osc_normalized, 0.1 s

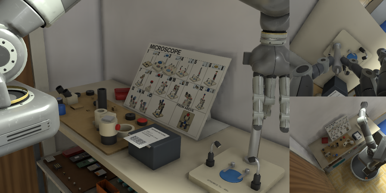R 588 -379 181, 0 -1 -100, -85 -52 0, 14, tips 0 -21 175, 30 105 172, 0 16 177, -30 108 170. Base. Camera -162 -633 473, 70 63 -34, 67 -74 1

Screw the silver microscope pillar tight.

[0.000, 0.000, 0.000, 0.004, -0.002, -0.159, 1.00, 0.000, 0.000, 0.000, 0.000, -0.008, 0.003, 0.000, 0.000, 0.000, 0.000, 0.000, 0.000, 0.001, 0.000, -0.001]
